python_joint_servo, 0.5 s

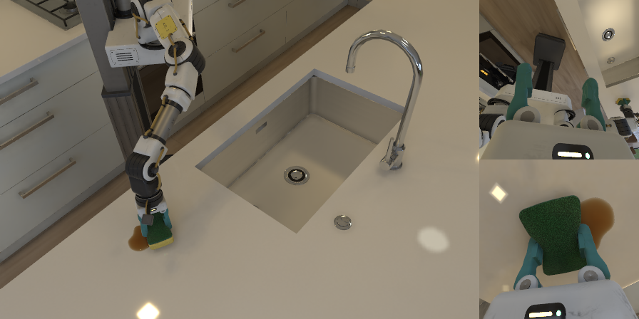R joints 62 93 -66 59 -91 -56 128, 50 -752 944, 1 -25 -97, -95 -31 7, 47. L joints 11 42 76 62 138 -101 -130, 464 -37 1356, 0 0 -100, 0 -100 0, 72. Torso joints 819. Camera 276 -1438 1913, 1 68 -73, 100 -7 -5
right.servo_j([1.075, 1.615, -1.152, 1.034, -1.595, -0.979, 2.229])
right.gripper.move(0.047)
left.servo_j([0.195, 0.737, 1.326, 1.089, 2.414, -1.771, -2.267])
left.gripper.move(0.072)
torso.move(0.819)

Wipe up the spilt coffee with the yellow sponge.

right.servo_j([1.352, 1.683, -1.195, 0.731, -1.631, -1.022, 2.254])
right.gripper.move(0.045)
left.servo_j([0.192, 0.738, 1.325, 1.085, 2.413, -1.773, -2.267])
